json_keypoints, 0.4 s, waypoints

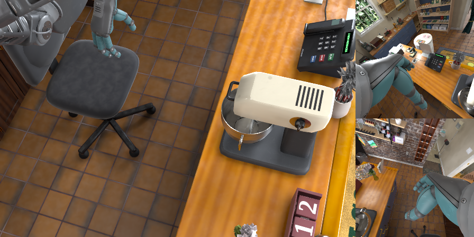R 385 -311 653, 30 16 -94, -28 -93 -25, 71, tips 15 4 125, 21 89 126, 4 91 125, -12 92 122. L 602 110 664, 5 -23 -97, -55 -82 17, 96, tips 15 12 123, 21 -106 124, 4 -106 125, -13 -107 122. Camera 789 -991 1593, -18 45 -87, 96 27 -6
{"right": {"points": [348.5, -330.2, 765.2, 397.7, -268.9, 663.8, 372.3, -352.8, 641.2], "thumb": [15.1, 4.5, 124.6], "index": [21.0, 88.8, 125.8], "middle": [4.0, 91.2, 125.4], "ring": [-12.5, 92.0, 121.8]}, "left": {"points": [596.1, 137.2, 780.2, 570.4, 62.1, 673.2, 634.1, 157.1, 654.0], "thumb": [15.0, 12.0, 123.1], "index": [21.1, -105.7, 124.2], "middle": [4.0, -106.2, 125.3], "ring": [-12.6, -106.9, 121.5]}}

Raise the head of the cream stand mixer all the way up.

{"right": {"points": [353.1, -353.7, 741.2, 412.8, -286.5, 655.5, 374.0, -325.6, 622.0], "thumb": [16.0, 22.9, 123.4], "index": [21.0, 75.8, 124.6], "middle": [4.0, 81.1, 124.4], "ring": [-12.5, 77.6, 121.7]}}
